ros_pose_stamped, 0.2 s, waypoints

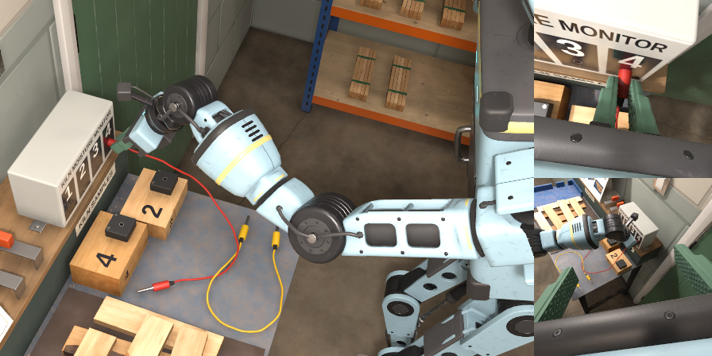R 394 -160 565, 60 63 -50, 80 -49 34, 110. L 719 62 164, 64 -7 -76, -10 -99 1, 13. Base. Camera 378 927 1132, 5 -66 -75, -98 -19 11
right_pose: {position: {x: 0.3945, y: -0.1600, z: 0.5649}, orientation: {x: -0.712, y: -0.493, z: -0.490, w: 0.101}}
right_gripper: {position: 0.1100}
left_pose: {position: {x: 0.7189, y: 0.0619, z: 0.1639}, orientation: {x: 0.938, y: -0.047, z: 0.342, w: 0.020}}
left_gripper: {position: 0.0133}
base: {forward: 0.0000, left: 0.0000, turn_left: 0.000}

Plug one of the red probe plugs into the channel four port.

right_pose: {position: {x: 0.3927, y: -0.1606, z: 0.5655}, orientation: {x: -0.711, y: -0.492, z: -0.491, w: 0.101}}
left_pose: {position: {x: 0.7154, y: 0.0626, z: 0.1647}, orientation: {x: 0.939, y: -0.039, z: 0.341, w: 0.019}}
left_gripper: {position: 0.0323}
base: {forward: -0.0009, left: 0.0000, turn_left: 0.001}
